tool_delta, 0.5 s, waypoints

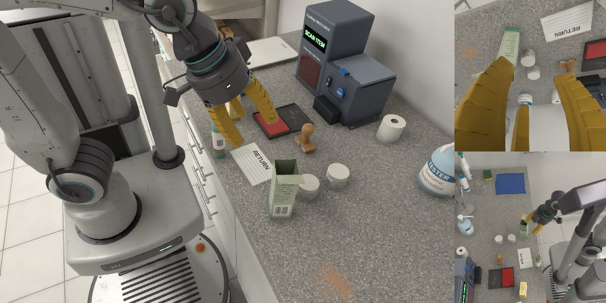R 28 360 399, 43 90 4, -34 12 93, 59. Camera 582, -3 73 68, 100 4 0

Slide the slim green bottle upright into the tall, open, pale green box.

R526626491485477436492
